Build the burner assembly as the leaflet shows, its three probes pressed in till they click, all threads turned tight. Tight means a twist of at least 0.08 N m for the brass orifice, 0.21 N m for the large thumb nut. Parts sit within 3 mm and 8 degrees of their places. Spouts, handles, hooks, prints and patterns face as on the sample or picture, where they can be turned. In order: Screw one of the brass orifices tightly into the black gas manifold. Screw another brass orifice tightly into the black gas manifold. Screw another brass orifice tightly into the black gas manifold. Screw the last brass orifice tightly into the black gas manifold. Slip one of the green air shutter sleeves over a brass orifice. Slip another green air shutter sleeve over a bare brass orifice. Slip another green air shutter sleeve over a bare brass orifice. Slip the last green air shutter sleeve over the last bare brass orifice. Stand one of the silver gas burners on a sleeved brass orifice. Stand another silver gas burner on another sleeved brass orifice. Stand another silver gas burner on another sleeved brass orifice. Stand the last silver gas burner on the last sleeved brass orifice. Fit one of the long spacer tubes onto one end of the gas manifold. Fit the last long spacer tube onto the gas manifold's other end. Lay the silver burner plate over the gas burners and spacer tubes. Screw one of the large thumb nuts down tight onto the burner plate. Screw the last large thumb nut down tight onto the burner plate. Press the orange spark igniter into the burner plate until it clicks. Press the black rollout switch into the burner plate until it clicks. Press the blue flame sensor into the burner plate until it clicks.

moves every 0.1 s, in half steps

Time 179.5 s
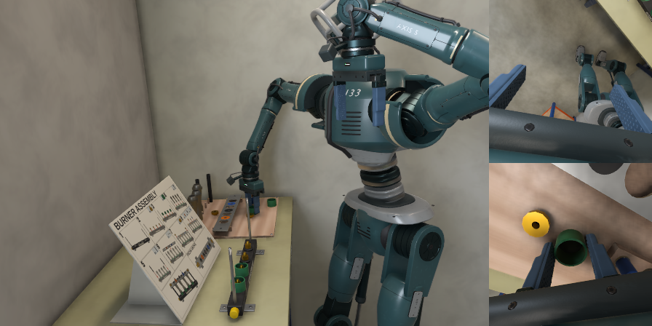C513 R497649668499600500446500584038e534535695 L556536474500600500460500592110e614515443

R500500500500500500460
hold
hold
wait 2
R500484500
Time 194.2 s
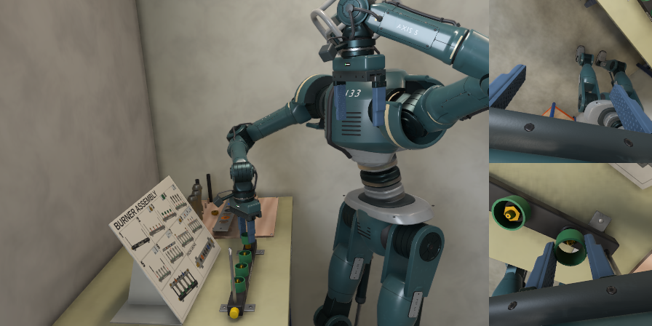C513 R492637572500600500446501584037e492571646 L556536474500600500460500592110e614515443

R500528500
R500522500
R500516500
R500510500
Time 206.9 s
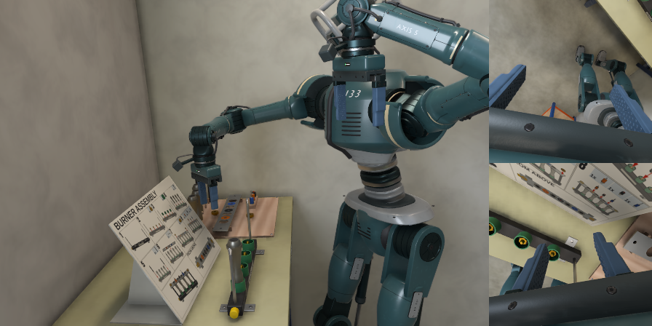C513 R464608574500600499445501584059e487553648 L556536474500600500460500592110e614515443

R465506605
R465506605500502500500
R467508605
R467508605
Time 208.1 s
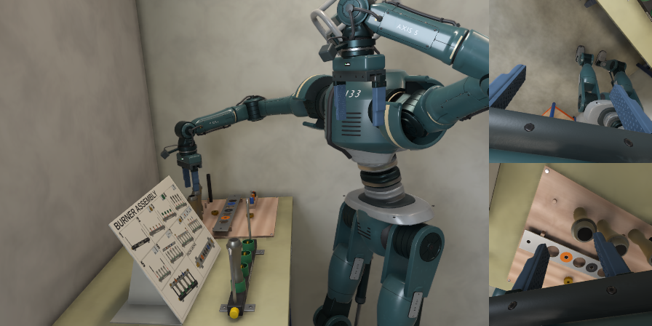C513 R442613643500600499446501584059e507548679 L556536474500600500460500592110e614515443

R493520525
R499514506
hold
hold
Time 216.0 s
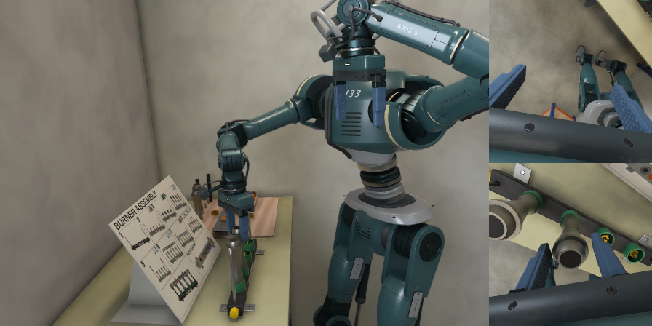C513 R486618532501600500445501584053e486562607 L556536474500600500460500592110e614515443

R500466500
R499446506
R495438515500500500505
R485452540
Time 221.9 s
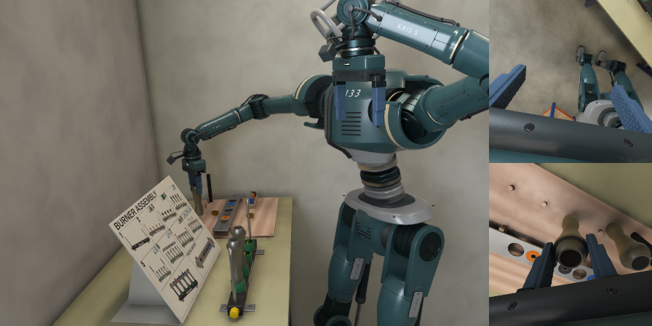C513 R444621659499600499446500584041e512547683 L556536474500600500460500592110e614515443

R527458430
R536478412
R540488402
R542490401
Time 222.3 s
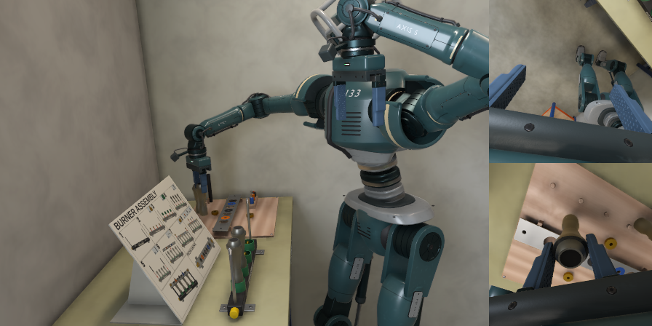C513 R452616640499600500446500584041e512547684 L556536474500600500460500592110e614515443

R542490401
R540490402
R540490400e469506473
R540490400
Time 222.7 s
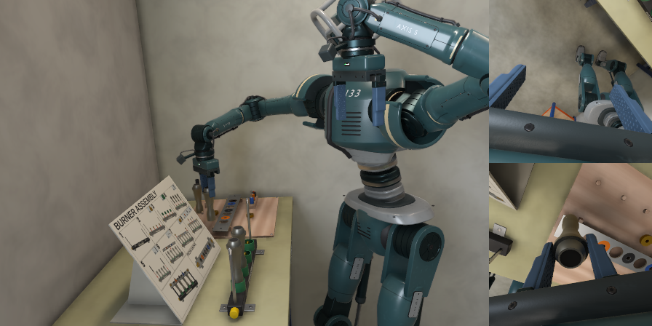C513 R461614619500600499446500584041e507549679 L556536474500600500460500592110e614515443

R542488403
R542490401
R542490401
R540490400
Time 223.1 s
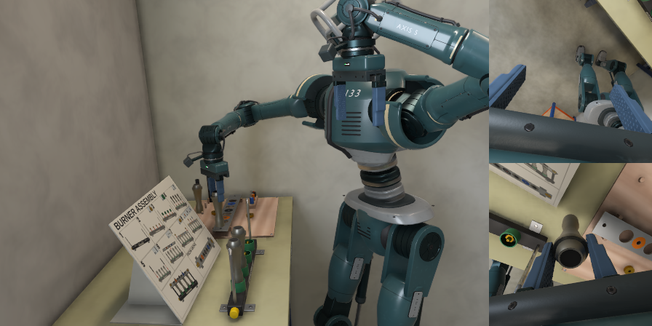C513 R469612601500600499446501584041e498552669 L556536474500600500460500592110e614515443

R540488402
R542488401e457508425
R542490401
R542490403
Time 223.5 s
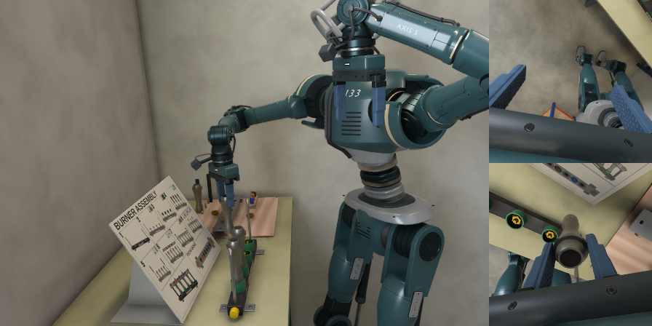C513 R479610577500600499446501584041e489554653 L556536474500600500460500592110e614515443

R542490403
R542490403
R538490408
R533494423
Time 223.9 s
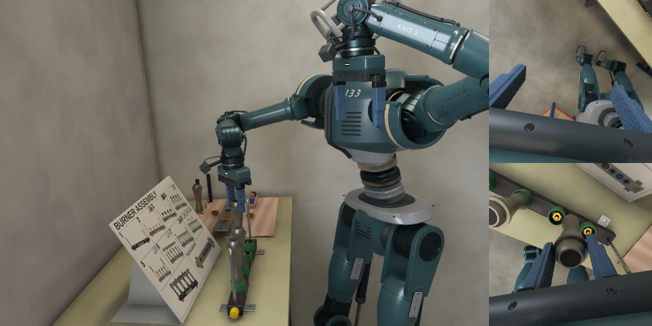C513 R487608557501600500446501584041e484556633 L556536474500600500460500592110e614515443

R521504451
R509512477498500498500
R501510494
R500504498
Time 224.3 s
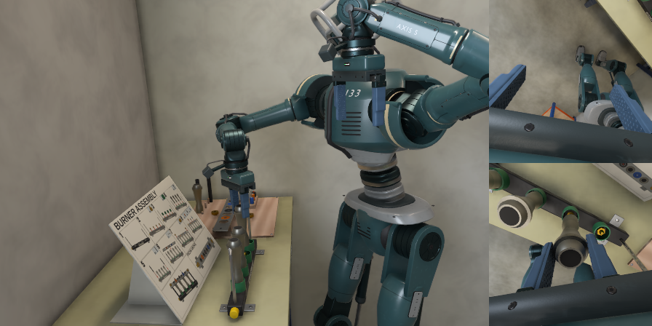C513 R489609552502600499446502584041e483558627 L555536474500600500461500592110e614515443

R500502500
hold
hold
hold
R500512500502500502500
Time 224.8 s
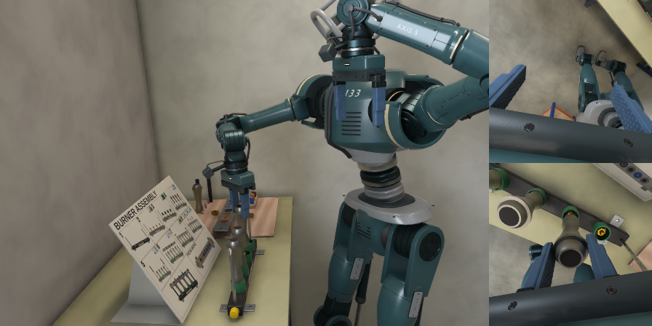C513 R489610552502600499446502584041e483558627 L556536474500600500460500592110e614515443

R500526500
R500532500
R500530502
R500524500
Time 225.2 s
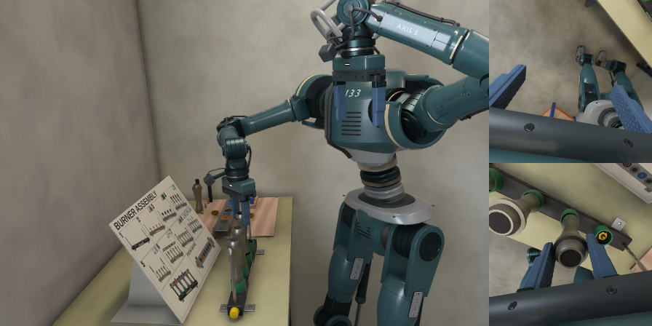C513 R489616552501600500446501584041e484561627 L556536474500600500460500592110e614515443

R500518500
R502516500
hold
hold
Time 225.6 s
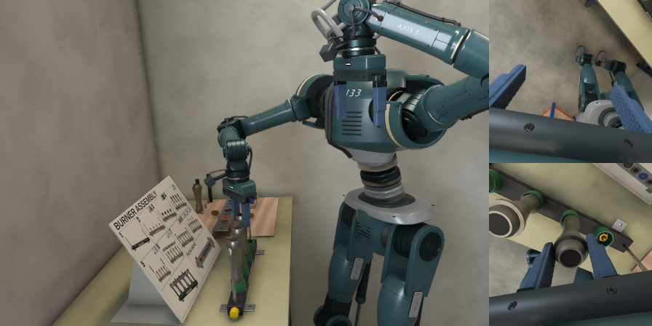C513 R489616552500600500446500584041e484561626 L556536474500600500460500592110e614515443

R502504502
R502490502
R500476502
R500468500
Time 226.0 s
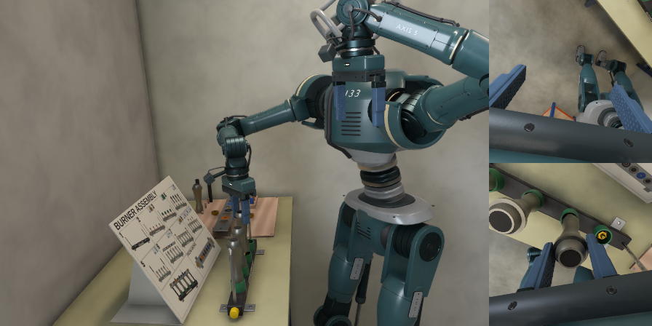C513 R489613552501600500446501584041e484560627 L555536474500600500460500592110e614515443

R500480500
hold
hold
R500510500498500502500
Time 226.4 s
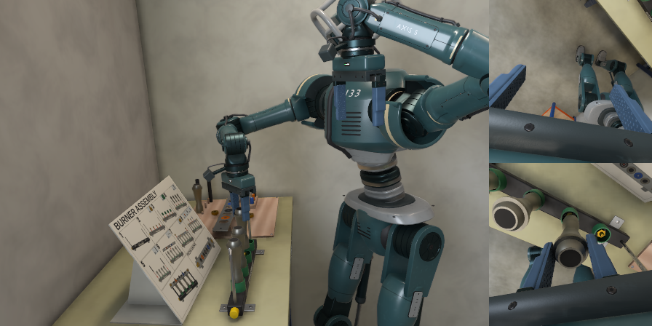C513 R489612552500600499446501584041e484559627 L555536474500600500460500592110e614515443

R500520500
R500524500
R500520500
R500518498
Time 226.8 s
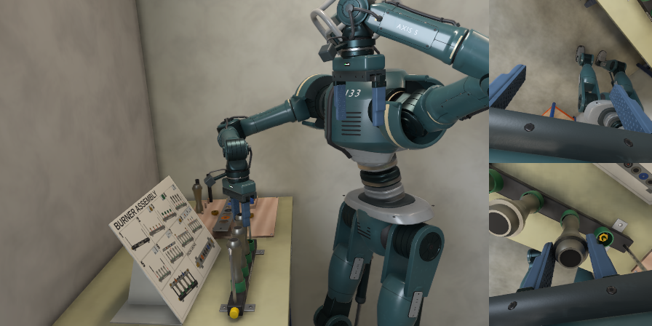C513 R489616552500600499446501584041e484561627 L556536474500600500460500592110e614515443

R500516498
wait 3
R502516502
R502514502
R502504502
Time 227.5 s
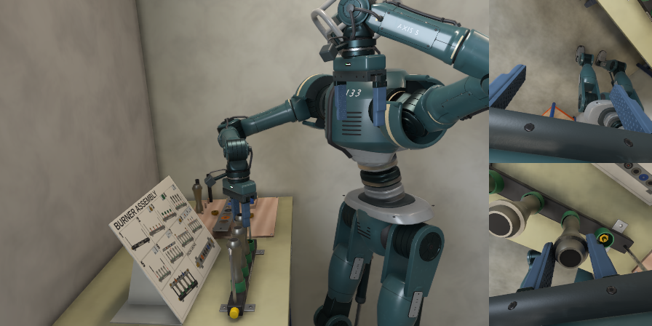C513 R489616552499600499446501584041e484561627 L556536474500600500460500592110e614515443

R502490502
R502478502
R500470500
R500480500
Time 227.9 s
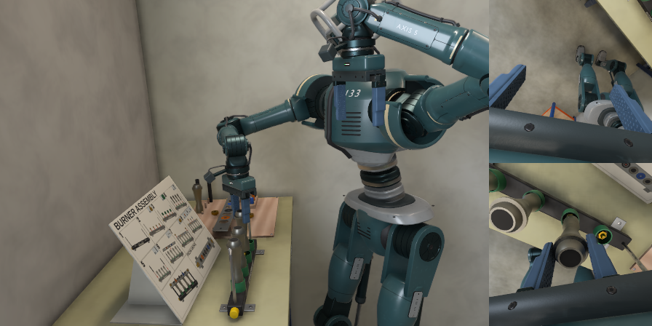C513 R489613552500600499446501584041e484560627 L556536474500600500460500592110e614515443

hold
hold
hold
R498508498498500502500
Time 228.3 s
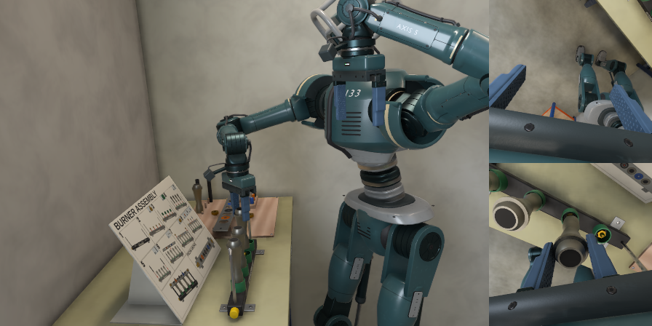C513 R489612552500600498446501584041e484559627 L556536474500600500460500592110e614515443

R498520498
R498524500498500502500
R500522502
R500518500
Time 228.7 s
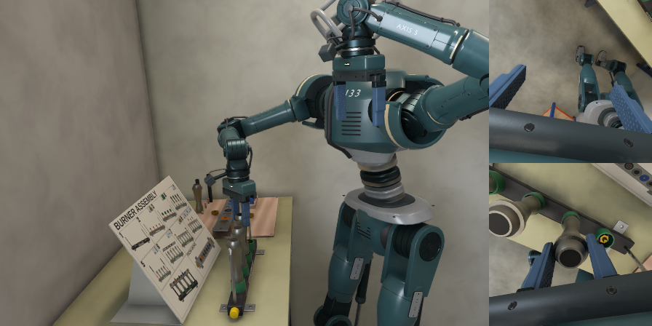C513 R489616552499600497446502584041e484561628 L556536474500600500460500592110e614515443

R500516500
hold
hold
hold
R500502500500500500512
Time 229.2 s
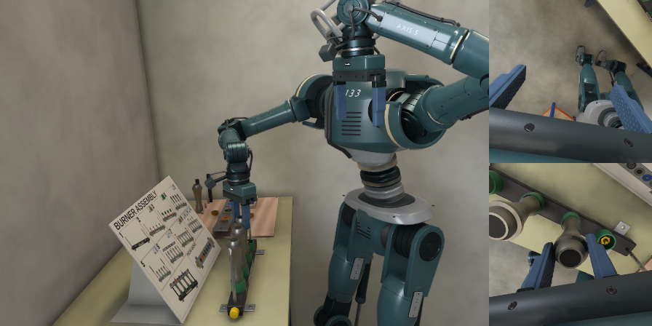C513 R489618552499600497446502584041e485562628 L556536474500600500460500592110e614515443

hold
hold
hold
hold
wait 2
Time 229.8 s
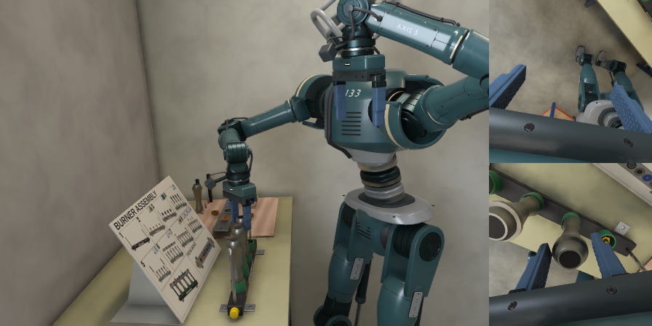C513 R489618552499600497446502584053e485562628 L556536474500600500460500592110e614515443

R500482500
R500464500
R497444505
R494438517500498500505e493462515
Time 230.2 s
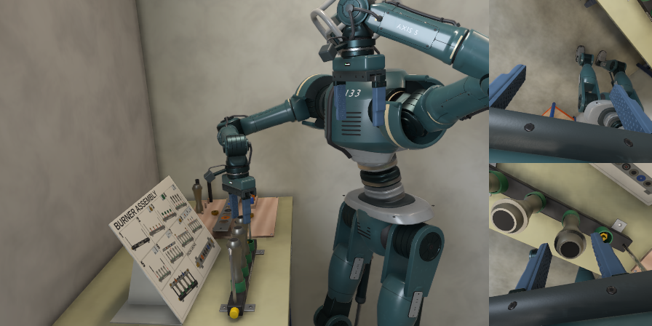C513 R489613552499600497446502584053e484559628 L556536474500600500460500592110e614515443

R484454544
R475480570502498500500
R468498591502496500500
R464504601
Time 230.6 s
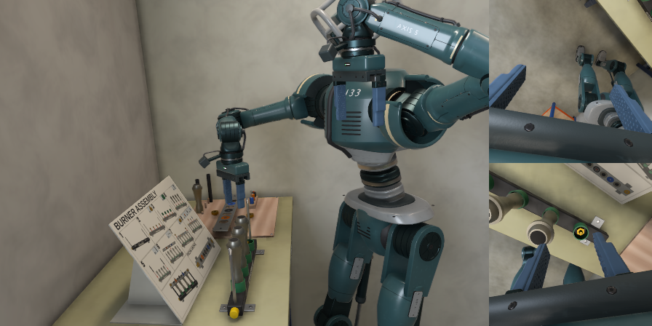C513 R484605566498600497444501583058e485554642 L556536474500600500460500592110e614515443

R463506605500496498500
R463506605500496498500
R463508605502496500500
R463508605502496500500
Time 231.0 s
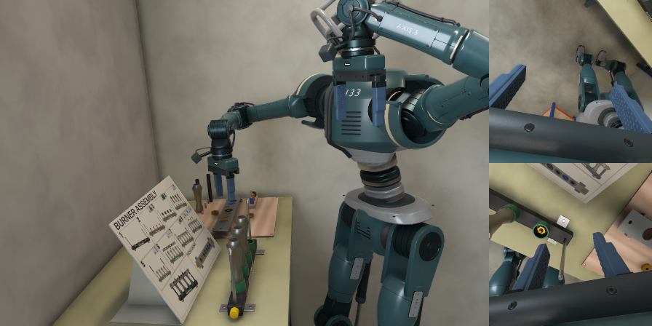C513 R477606585499600497442502581058e494552662 L556536474500600500460500592110e614515443

R461506604502496500500
R461506602502496500500
R463506605502496500500
R463506605500496498500
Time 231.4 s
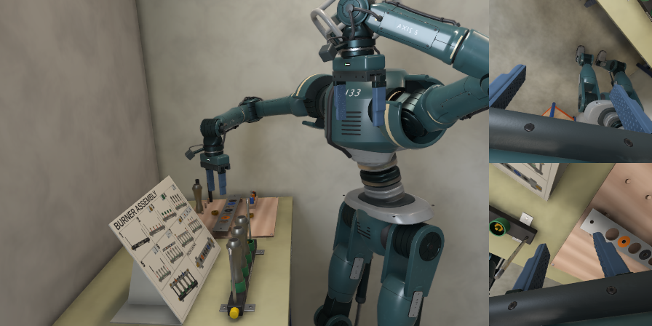C513 R468608610499600498439500579058e505548676 L556536474500600500460500592110e614515443

R463506605500496498500
R463508603502496500500
R463506603502496500500
R463506605500496500500
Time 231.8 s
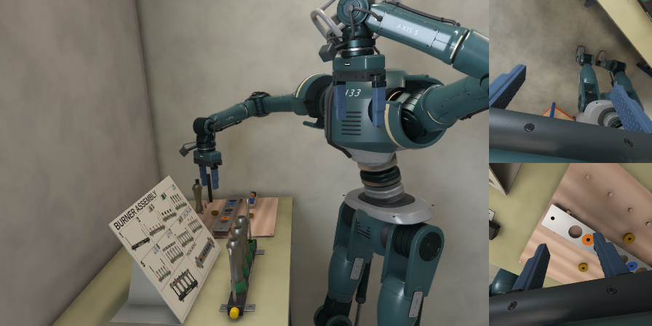C513 R460609633499600499437500578058e514545685 L556536474500600500460500592110e614515443

R465506605500496500500
R465508603502496500500
R463508603502496500500
R463506603500496500500
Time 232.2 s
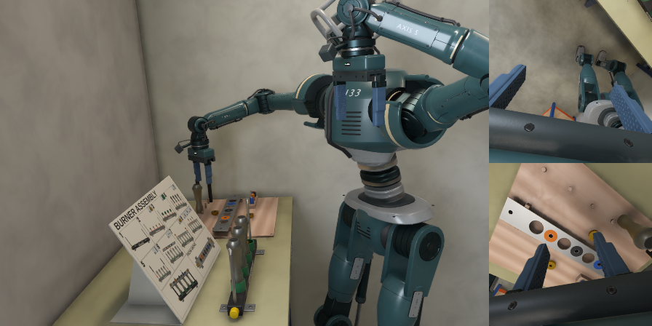C513 R452611655499600499435500576058e519543688 L556536474500600500460500592110e614515443

R463506605500496500500
R464506601502496500500
R465508595502496500500
R470508581500496500500
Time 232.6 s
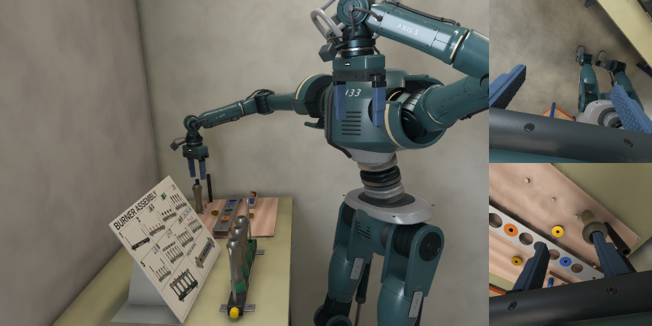C513 R444612677499600499433500574058e518544687 L556536474500600500460500592110e614515443

R480516553
R491522523502498502500
R499516506
hold
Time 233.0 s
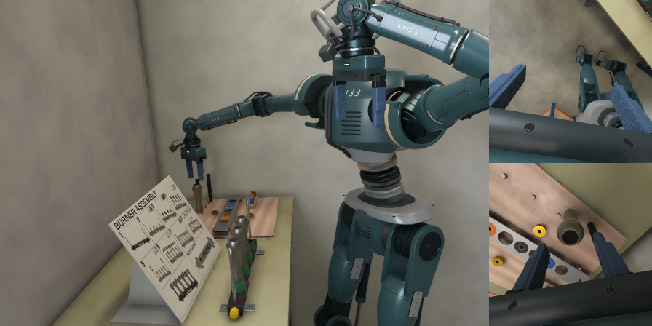C513 R442615684498600500431499573058e516546686 L556536474500600500460500592110e614515443

hold
hold
R498512500500500498500
R498528500
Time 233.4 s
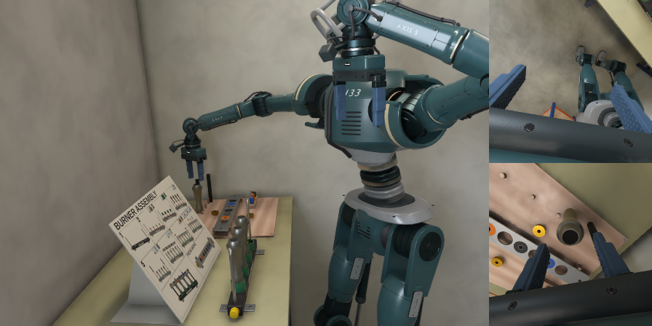C513 R442616685499600500432499573058e515546686 L556536474500600500460500592110e614515443

R498544498e490508492
R500550498e490506492
R500540500
R500530500
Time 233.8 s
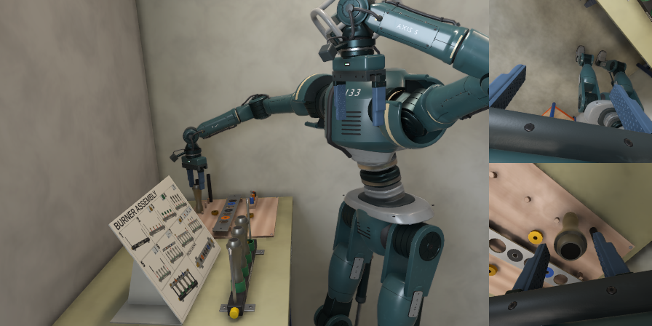C513 R442625684499600500432500573058e513548684 L556536474500600500460500592110e614515443

R500518500
R500508500
R500502500
hold
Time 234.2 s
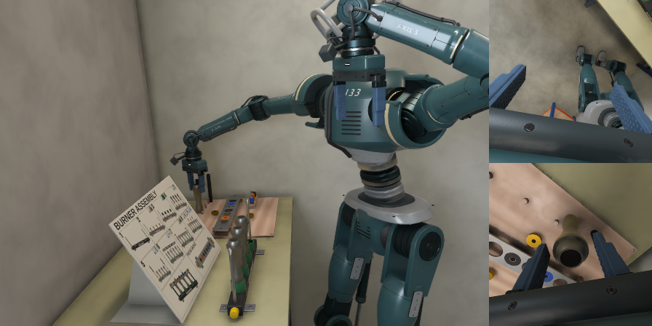C513 R442628684499600500432499573058e513549683 L556536474500600500460500592110e614515443

R500500500500500500460
R500500500500500500460
R500500500500500500460
R500500500500500500460
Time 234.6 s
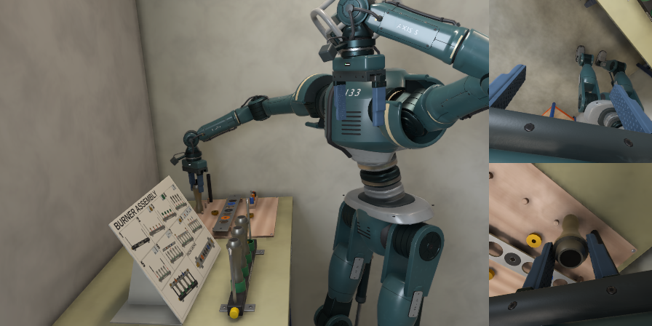C513 R442628684499600500432499573041e513549683 L556536474500600500460500592110e614515443

R500500500500500500490
R500500500500500500490
R500500500500500500490
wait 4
R500484500
R501464496
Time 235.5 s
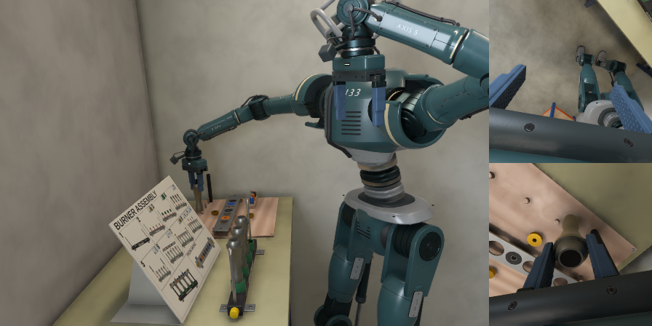C513 R442626684499600500432499573041e513548684 L555536474500600500460500592110e614515443

R509444479
R520434455
R531440431
R539454412
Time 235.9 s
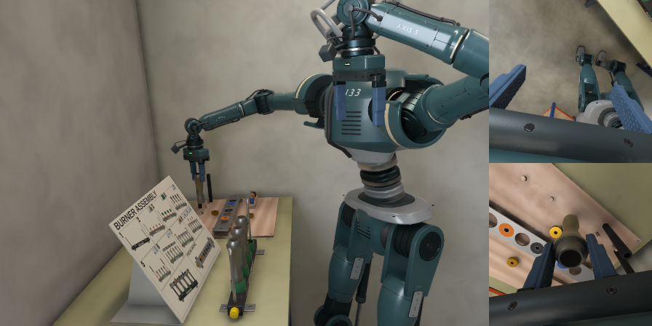C513 R447614673499600500432499573041e518544688 L556536474500600500460500592110e614515443

R543462407
R543464405
R541464405
R542464403
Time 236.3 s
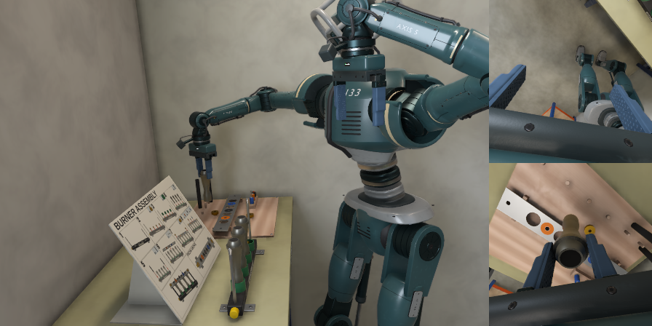C513 R456606653499600500432500573041e521542689 L556536474500600500460500592110e614515443

R542464403500500498500
R542464403
R541464405
R541464405
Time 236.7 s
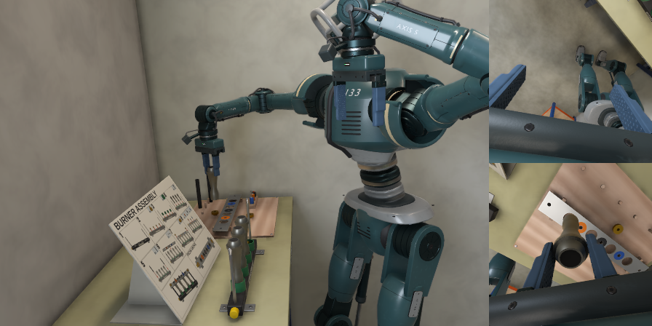C513 R465598632500600500432500573041e517543687 L556536474500600500460500592110e614515443

R543464405e461504473
R543464405e456500468
R541464405
R542464403
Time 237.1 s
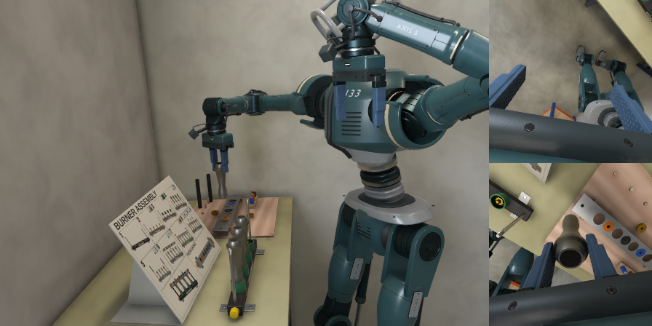C513 R474591611500600500431500573041e507544680 L556536474500600500460500592110e614515443

R542464403
R543464405
R544468403
R543476405
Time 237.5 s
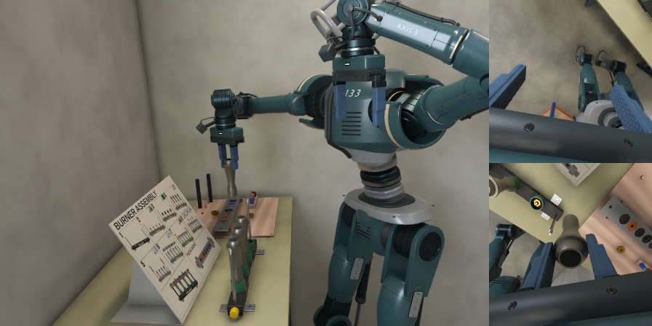C513 R483584591501600500431500573041e495544665 L556536474500600500460500592110e614515443

R537494414
R532518429e468504438
R524552448
R517578461498500500500
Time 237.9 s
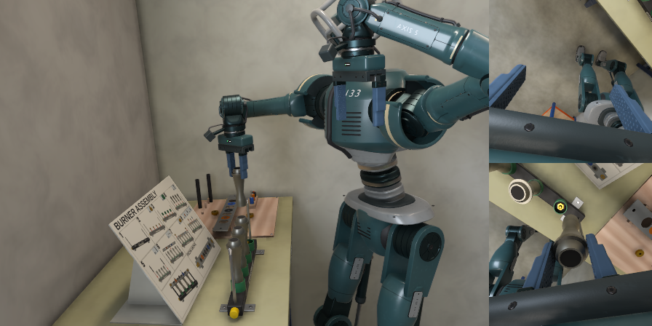C513 R489590577501600500432501573041e487546651 L556536474500600500460500592110e614515443

R513594468
R512594472
R508572481
R504546493
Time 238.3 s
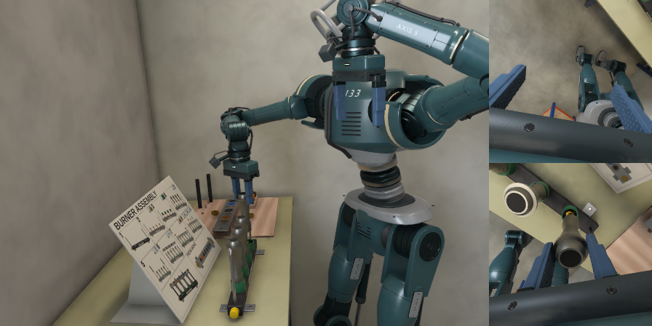C513 R491608572501600500431501573041e487555647 L556536474500600500460500592110e614515443

R500522498
hold
R500500500
hold
hold
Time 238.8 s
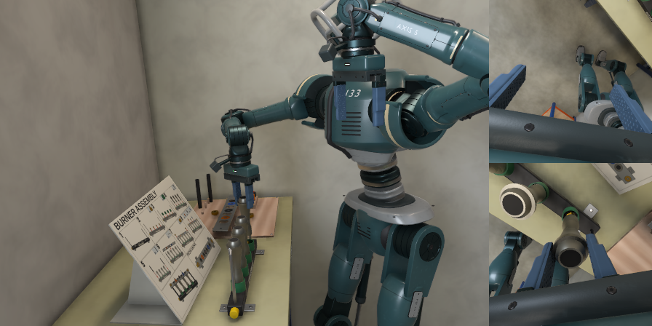C513 R492610572501600499431501573041e487556647 L556536474500600500460500592110e614515443

R500512500
R500526500
R500532500
R500530500
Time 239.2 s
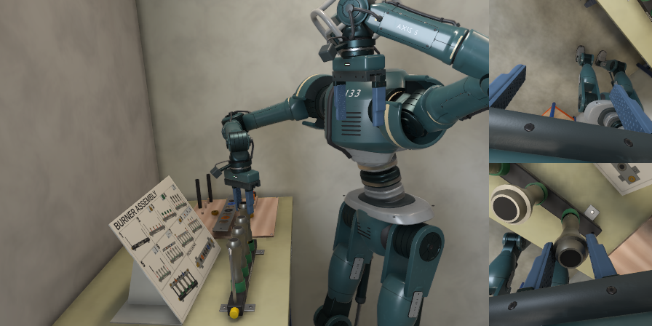C513 R492615572501600500432501573041e488558647 L556536474500600500460500592110e614515443

R500524500
R500518500
R500510500
hold
hold
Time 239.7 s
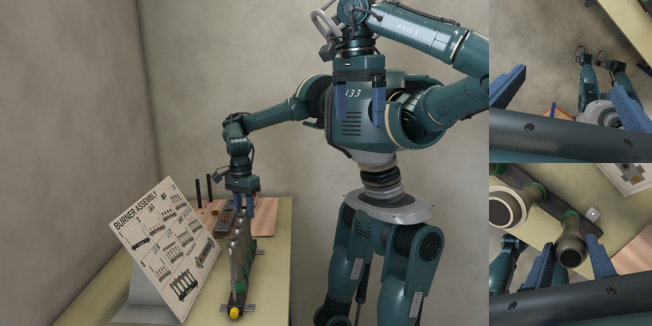C513 R492618572501600500432501573041e488560646 L556536474500600500460500592110e614515443

R500502500498500500513
hold
hold
hold
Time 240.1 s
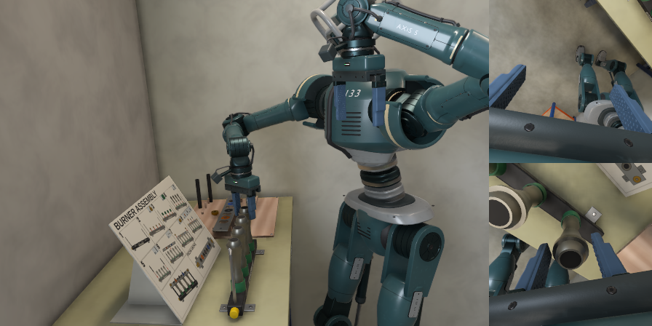C513 R492618572501600499432502573054e488560647 L556536474500600500460500592110e614515443

hold
hold
hold
hold
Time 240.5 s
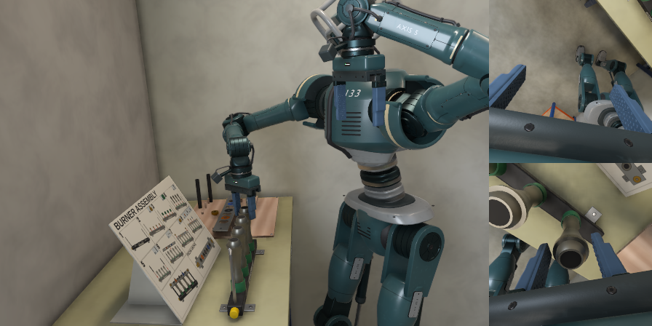C513 R492618572501600499432502573054e488560647 L556536474500600500460500592110e614515443

hold
R500482500
R500464502500500500479
R496450509
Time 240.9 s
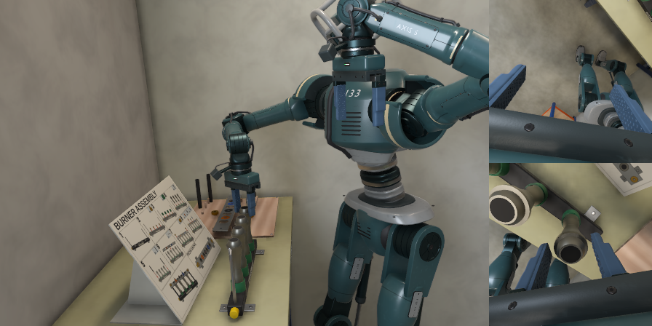C513 R492614572501600498432502573048e488559647 L556536474500600500460500592110e614515443

R491448525
R478458555
R468478583
R460490600e544472587
